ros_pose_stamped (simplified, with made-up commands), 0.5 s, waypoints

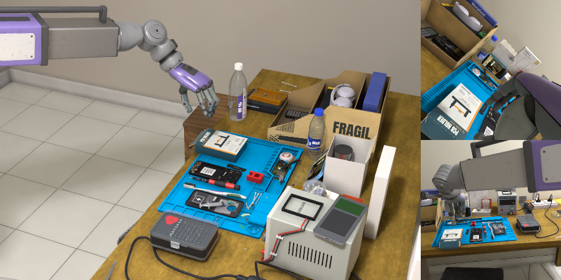R 434 -605 136, -5 -8 -100, -17 -98 9, 47, tips 15 17 122, 21 78 123, 4 79 123, -12 80 119, -28 80 107. Camera -850 -868 881, 83 15 -54, 18 -98 0
pose: {position: {x: 0.4343, y: -0.6052, z: 0.1357}, orientation: {x: 0.995, y: -0.084, z: -0.021, w: 0.042}}
gripper: {position: 0.0469}
thumb: {thumb_x: 0.0150, thumb_y: 0.0167, thumb_z: 0.1220}
index: {index_x: 0.0209, index_y: 0.0783, index_z: 0.1229}
middle: {middle_x: 0.0042, middle_y: 0.0788, middle_z: 0.1229}
ring: {ring_x: -0.0122, ring_y: 0.0796, ring_z: 0.1195}
little: {little_x: -0.0276, little_y: 0.0802, little_z: 0.1067}

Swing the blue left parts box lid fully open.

pose: {position: {x: 0.2638, y: -0.6844, z: 0.0786}, orientation: {x: 0.983, y: -0.099, z: -0.137, w: 0.070}}
thumb: {thumb_x: 0.0150, thumb_y: 0.0164, thumb_z: 0.1220}
index: {index_x: 0.0209, index_y: 0.0785, index_z: 0.1229}
middle: {middle_x: 0.0042, middle_y: 0.0789, middle_z: 0.1229}
ring: {ring_x: -0.0122, ring_y: 0.0794, ring_z: 0.1195}
little: {little_x: -0.0275, little_y: 0.0798, little_z: 0.1064}
